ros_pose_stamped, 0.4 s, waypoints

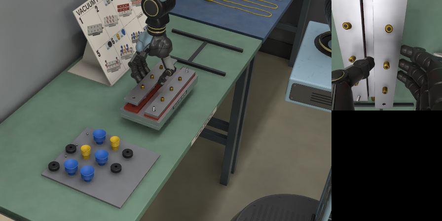R 628 68 106, 4 0 -100, 99 -10 4, 45, tips 0 -36 176, 30 33 178, 0 33 178, -30 33 178. Base. Camera 105 1472 1144, 25 -75 -62, -93 -35 5
pose: {position: {x: 0.6284, y: 0.0681, z: 0.1055}, orientation: {x: 0.741, y: 0.672, z: 0.014, w: 0.012}}
gripper: {position: 0.0449}
thumb: {thumb_x: 0.0000, thumb_y: -0.0355, thumb_z: 0.1758}
index: {index_x: 0.0303, index_y: 0.0328, index_z: 0.1778}
middle: {middle_x: 0.0000, middle_y: 0.0327, middle_z: 0.1780}
ring: {ring_x: -0.0303, ring_y: 0.0327, ring_z: 0.1778}
base: {forward: 0.0000, left: 0.0000, turn_left: 0.000}

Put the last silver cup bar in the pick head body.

pose: {position: {x: 0.6283, y: 0.0675, z: 0.0962}, orientation: {x: 0.741, y: 0.672, z: 0.014, w: 0.012}}
gripper: {position: 0.0299}
thumb: {thumb_x: 0.0000, thumb_y: -0.0214, thumb_z: 0.1722}
index: {index_x: 0.0303, index_y: 0.0251, index_z: 0.1760}
middle: {middle_x: 0.0000, middle_y: 0.0249, middle_z: 0.1761}
ring: {ring_x: -0.0303, ring_y: 0.0251, ring_z: 0.1760}
base: {forward: -0.0001, left: 0.0000, turn_left: 0.000}
